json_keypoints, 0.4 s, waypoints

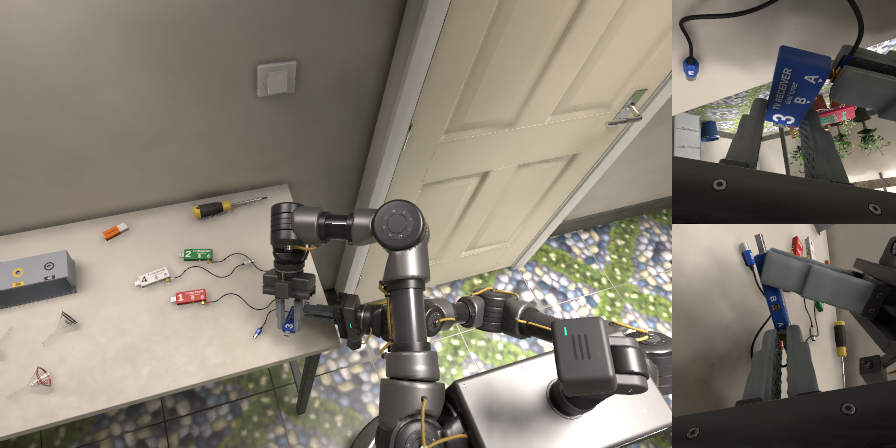R 429 321 57, 50 81 -31, 34 15 93, 7. L 408 376 66, -68 15 -71, -51 -80 31, 29. Camera -25 539 1192, 49 -26 -83, -31 -95 11
{"right": {"points": [369.2, 223.7, 95.0, 424.7, 318.6, 45.0, 433.8, 322.5, 69.7]}, "left": {"points": [489.9, 357.7, 151.9, 395.5, 356.5, 73.9, 420.5, 395.9, 58.6]}}

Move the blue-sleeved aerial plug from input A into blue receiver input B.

{"right": {"points": [367.0, 218.2, 96.7, 423.5, 313.5, 49.7, 430.5, 316.6, 68.7]}, "left": {"points": [489.9, 357.6, 152.0, 402.9, 368.1, 69.4, 413.1, 384.1, 63.2]}}
